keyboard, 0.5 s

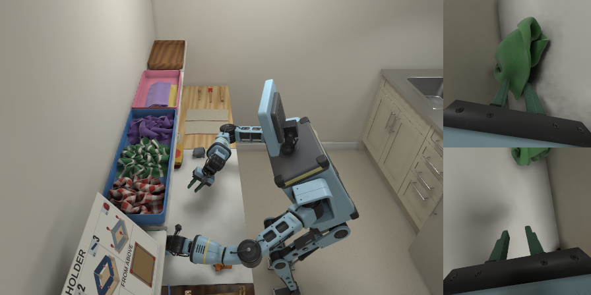R -132 1242 1218, -60 80 -9, -80 -60 4, 34. L -309 1308 936, -69 53 49, 43 85 -31, 31. Base. Camera 1348, 1 62 78, 100 -2 0

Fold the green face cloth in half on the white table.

L> x7
